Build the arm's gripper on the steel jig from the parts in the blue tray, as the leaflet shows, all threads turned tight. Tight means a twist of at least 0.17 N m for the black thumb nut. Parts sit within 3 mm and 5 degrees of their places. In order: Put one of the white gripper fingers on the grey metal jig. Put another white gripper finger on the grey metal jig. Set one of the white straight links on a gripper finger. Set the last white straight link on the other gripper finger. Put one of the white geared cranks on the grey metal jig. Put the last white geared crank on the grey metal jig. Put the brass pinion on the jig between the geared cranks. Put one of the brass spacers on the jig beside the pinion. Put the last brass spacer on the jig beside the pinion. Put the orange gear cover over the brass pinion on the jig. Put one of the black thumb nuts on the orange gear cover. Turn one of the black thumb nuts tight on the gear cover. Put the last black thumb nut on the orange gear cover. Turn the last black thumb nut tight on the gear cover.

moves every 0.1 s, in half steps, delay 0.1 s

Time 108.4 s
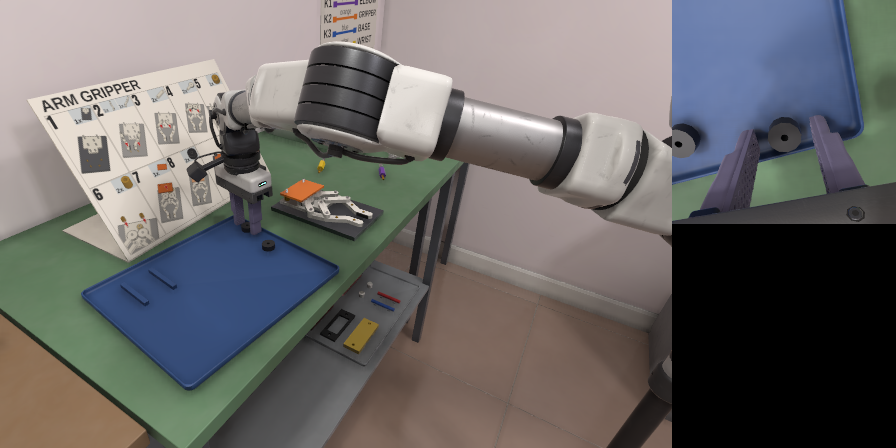C532 R459612425499600501425499566041e504527351

hold
R500500500
R500500500500500500460
hold
hold
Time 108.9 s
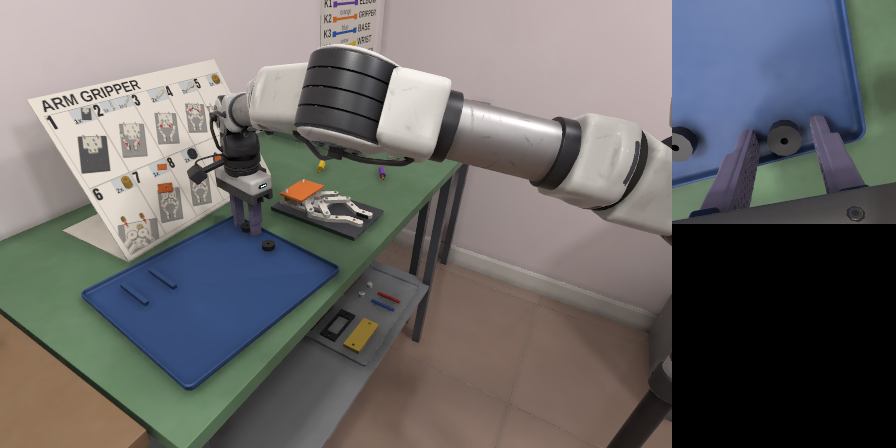C532 R459612425499600501425499566033e504527351

hold
hold
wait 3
R500486500
R501470503
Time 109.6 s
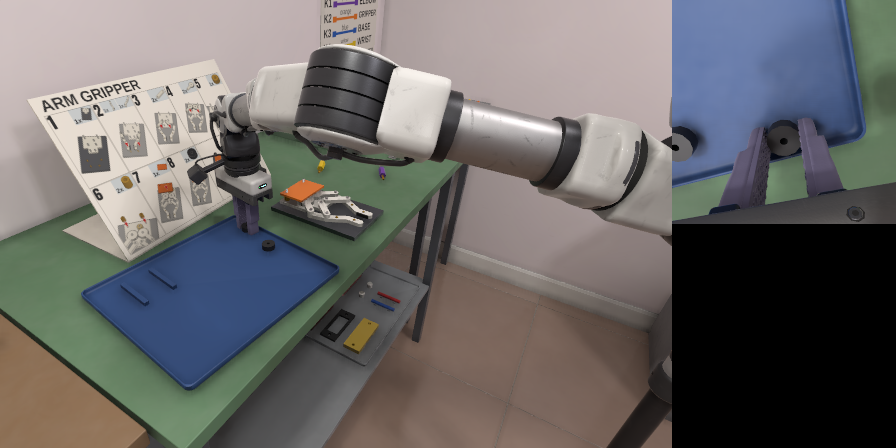C532 R459612425499600501425499566024e504527351

R507450512500492500500
R515442524500482500500
R528446545500474500500
R536460557500468500500
